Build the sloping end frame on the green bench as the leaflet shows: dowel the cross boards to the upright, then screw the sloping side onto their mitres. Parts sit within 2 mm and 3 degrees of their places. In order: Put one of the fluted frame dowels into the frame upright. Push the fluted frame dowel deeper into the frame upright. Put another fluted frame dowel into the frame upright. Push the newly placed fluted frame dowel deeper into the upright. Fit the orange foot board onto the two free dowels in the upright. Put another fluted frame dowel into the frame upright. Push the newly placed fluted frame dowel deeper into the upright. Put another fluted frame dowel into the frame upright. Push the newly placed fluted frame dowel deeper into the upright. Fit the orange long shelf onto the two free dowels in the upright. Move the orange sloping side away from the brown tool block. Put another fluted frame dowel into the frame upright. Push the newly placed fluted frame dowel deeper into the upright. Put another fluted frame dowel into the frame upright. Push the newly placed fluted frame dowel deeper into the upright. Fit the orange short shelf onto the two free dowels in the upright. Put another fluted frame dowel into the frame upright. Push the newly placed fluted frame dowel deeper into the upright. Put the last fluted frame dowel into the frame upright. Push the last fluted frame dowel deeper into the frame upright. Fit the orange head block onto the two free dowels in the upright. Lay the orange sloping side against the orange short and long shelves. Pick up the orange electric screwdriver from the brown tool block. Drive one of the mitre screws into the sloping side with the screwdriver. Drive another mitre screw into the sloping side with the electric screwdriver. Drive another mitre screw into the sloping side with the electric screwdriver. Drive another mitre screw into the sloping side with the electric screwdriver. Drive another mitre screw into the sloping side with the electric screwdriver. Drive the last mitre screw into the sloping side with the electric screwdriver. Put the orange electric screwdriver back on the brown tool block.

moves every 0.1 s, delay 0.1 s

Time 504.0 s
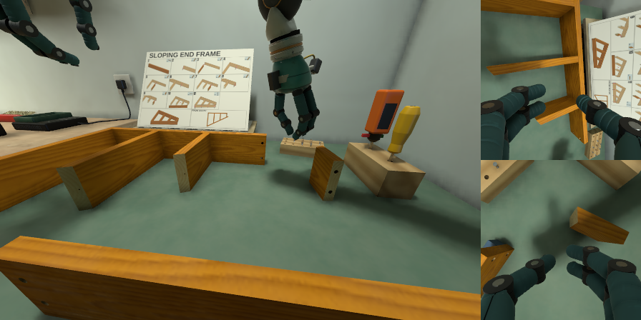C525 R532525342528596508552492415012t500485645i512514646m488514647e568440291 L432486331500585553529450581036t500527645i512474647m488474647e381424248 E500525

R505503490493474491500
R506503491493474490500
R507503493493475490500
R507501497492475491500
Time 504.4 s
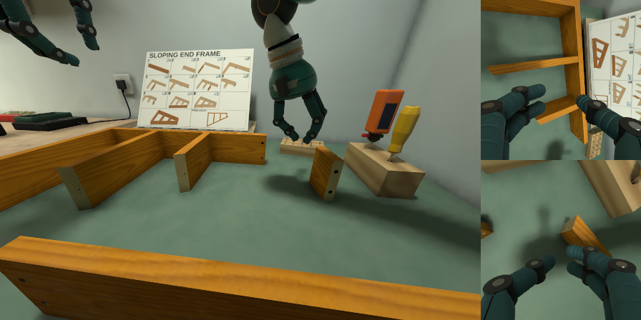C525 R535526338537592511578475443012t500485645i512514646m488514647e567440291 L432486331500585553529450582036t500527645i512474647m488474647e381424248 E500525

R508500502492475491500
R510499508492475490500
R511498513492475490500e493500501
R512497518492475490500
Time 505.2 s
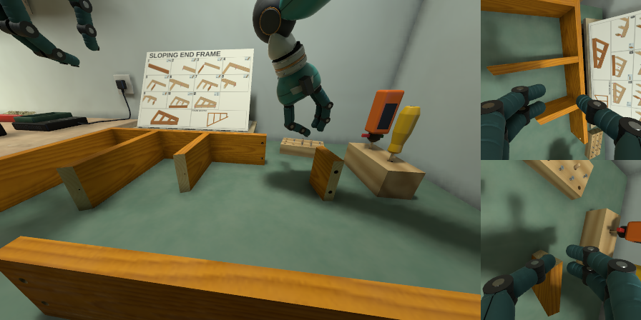C525 R545524350551583523582445517012t500485645i512514646m488514647e564441291 L432486331500585553529450582036t500527645i512474647m488474647e381424248 E500525

R514494524492475490500
R514495523492475490500
R514495524492475489500
R514495524492475489500
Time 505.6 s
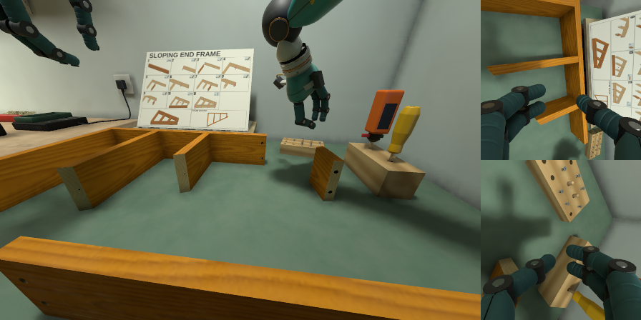C525 R551522360553578532560438551012t500485645i512514646m488514647e565443292 L432486331500585553529450582036t500527645i512474647m488474647e381424248 E500525

R514495524492474489500
R515495524492474490500
R515497524492475490500
R515504526492475489500
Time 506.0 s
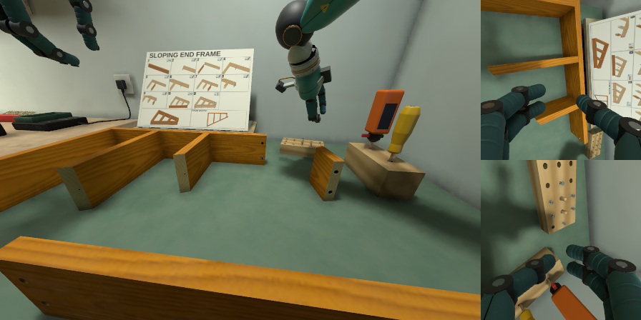C525 R557520371551575543526439575012t500485645i512514646m488514647e567444292 L432486331500585553529450582036t500527645i512474647m488474647e381424248 E500525

R516513527492475489500
R518525529492475489500
R518532530492476490500
R515530526493480492500
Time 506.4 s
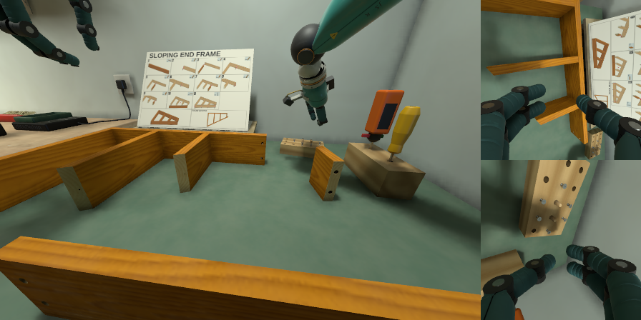C525 R564527383545573551487449585012t500485645i512514646m488514647e570450293 L432486331500585553529450582036t500527645i512474647m488474647e381424248 E500525

R510521519496486494500
R505511509499492497500
R501504502500497499500
R501500500
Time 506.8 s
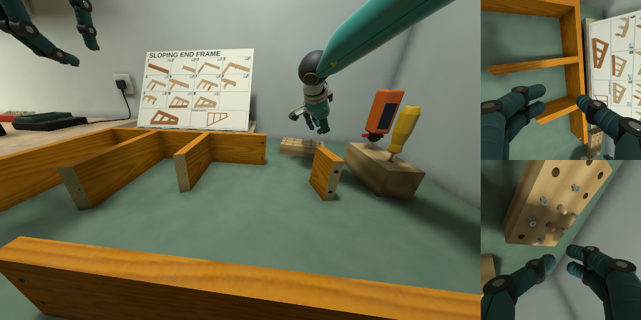C525 R568535390541573555468455583012t500485645i512514646m488514647e569461294 L432486331500585553529450582036t500527645i512474647m488474647e381424248 E500525

hold
hold
hold
R499500500
hold
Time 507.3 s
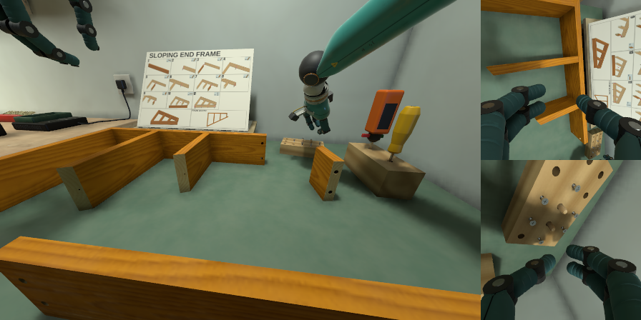C525 R568535390541573555468455583012t500485645i512514646m488514647e569461294 L432486331500585553529450582036t500527645i512474647m488474647e381424248 E500525

hold
hold
R499504501499500500500
R499508503
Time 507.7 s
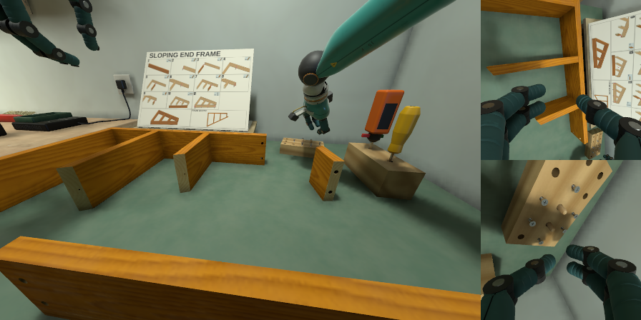C525 R568535390541573555468455583012t500485645i512514646m488514647e569461294 L432486331500585553529450582036t500527645i512474647m488474647e381424248 E500525

R499513505t500503499i500498499m500497499
R498515505499500500500t500501501i500499501m500499500
R498515503t500502499i500498499m500497499
R499511502t500504499i500497499m500496499
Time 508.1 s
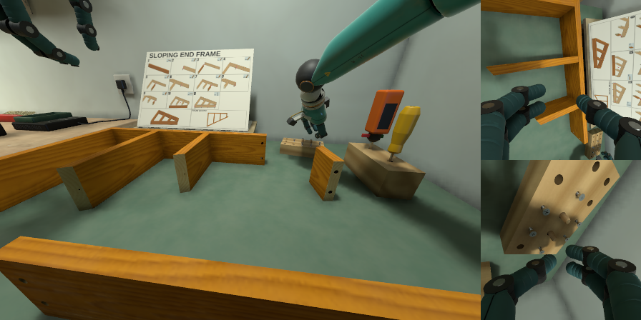C525 R567540391541574554468456584010t500486645i512514646m488513646e566467295 L432486331500585553529450582036t500527645i512474647m488474647e381424248 E500525

R500509501t500499500i500499500m500500501
R500509500i500501501m500501501
R500508500
R500505501t500499501m500501500
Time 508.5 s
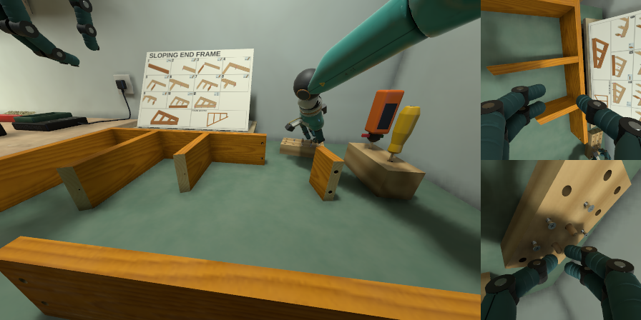C525 R567545392541574554468457584008t500487645i512512646m488512647e563472295 L432486331500585553529450582036t500527645i512474647m488474647e381424248 E500525

hold
R500502500
hold
Rt500498501
Rt500503501i500496500m500495500
R500503501t500504501i500495500
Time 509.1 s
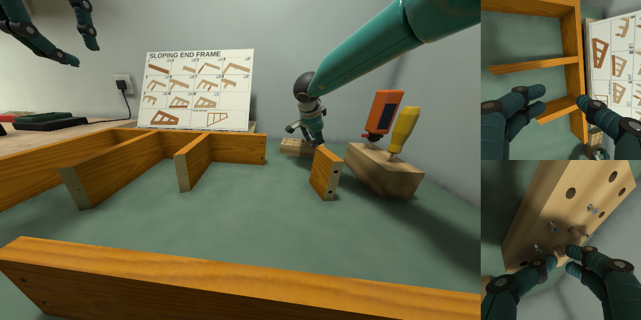C525 R567546392541574554468457584008t500488645i512513647m488513647e563473295 L432486331500585553529450582036t500527645i512474647m488474647e381424248 E500525

R500504501501499500500t500504500i500495500m500494500
Rt500504500i500498500m500494500
R500503500t500501499i500497499m500498499
Rt500503498i500495497m500497498
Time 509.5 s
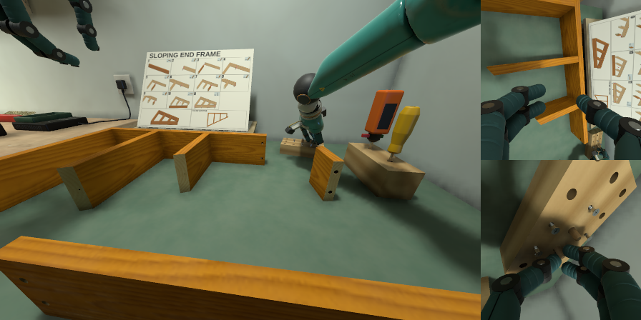C525 R567546392541573555467456583000t500492645i512510647m488507647e563473295 L432486331500585553529450582036t500527645i512474647m488474647e381424248 E500525

R500503500i500494497m500499498
Rt500504499i500493498m500498499
hold
Ri500493498
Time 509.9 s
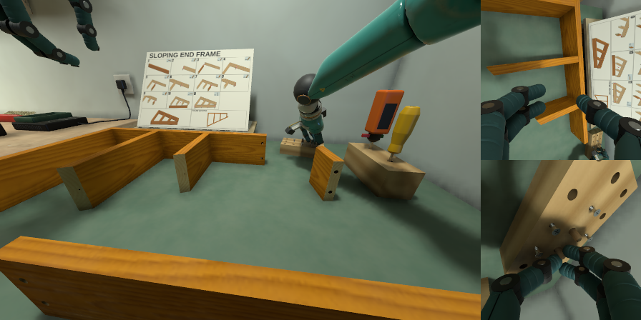C525 R567546392541573555467456583000t500493644i512510647m488505645e563473295 L432486331500585553529450582036t500527645i512474647m488474647e381424248 E500525

hold
hold
R500501500
R500499500
R500495500
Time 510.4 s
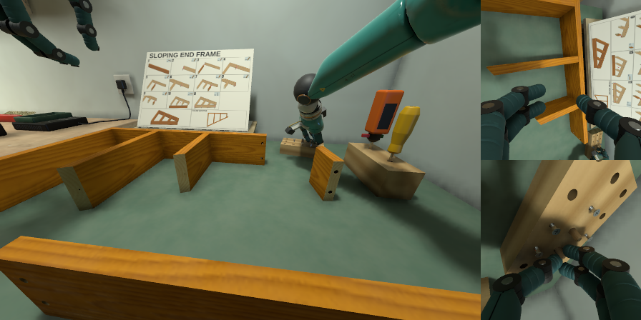C525 R567546392541573555467456583000t500493645i512510647m488504645e563473295 L432486331500585553529450582036t500527645i512474647m488474647e381424248 E500525

R500491500t500503499
R500488501t500501499i500495498m500501500
R500489500
R500490500
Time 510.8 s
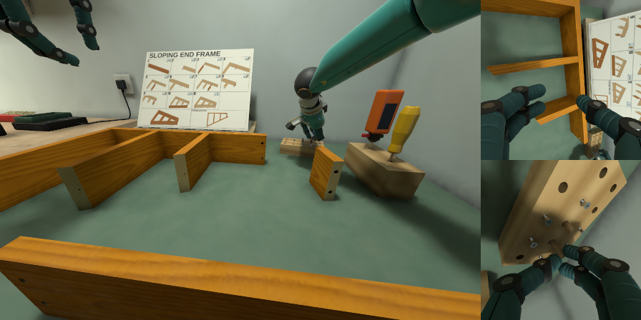C525 R567542392541573555467456583000t500492645i512510647m488504645e564470295 L432486331500585553529450581036t500527645i512474647m488474647e381424248 E500525

R500489500t500503499
R500491500
R500494500
hold
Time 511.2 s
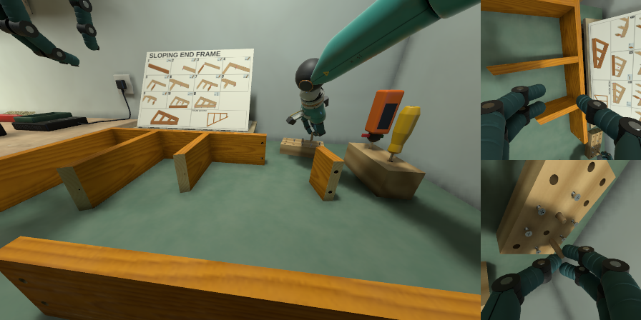C525 R567538392541573555467456584000t500492645i512510647m488505645e566467295 L432486331500585553529450581036t500527645i512474647m488474647e381424248 E500525

hold
hold
R499490495
R499477490
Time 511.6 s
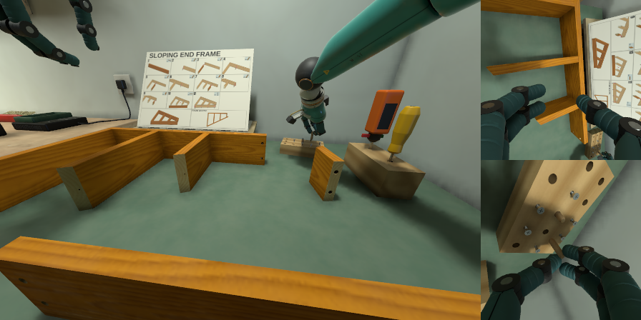C525 R567538392541573555467456584000t500492645i512510647m488505645e566466295 L432486331500585553529450582036t500527645i512474647m488474647e381424248 E500525

R498462485e515457494
R497455480
R497450478
R497450478
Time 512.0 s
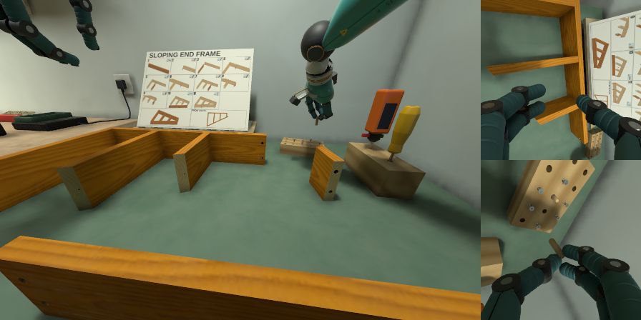C525 R566521385541573555467455583000t500492645i512510647m488505645e572450293 L432486331500585553529450581036t500527645i512474647m488474647e381424248 E500525

R496451478499501501500i500495498m500499500
R496454478500502502500i500494498
R494464479501504503500t500504499m500498500
R491477480503508505500i500493497
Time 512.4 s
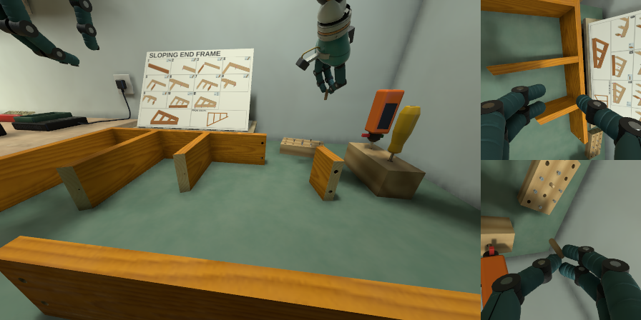C525 R564500376540573555470454583000t500492645i512510647m488505645e579433286 L432486331500585553529450582036t500527645i512474647m488474647e381424248 E500525

R489491480505511508500i500494498m500499500
R487499481506513510500t500502499i500495498m500501500
R487503481506515511500
R486503481506515511500e495493498
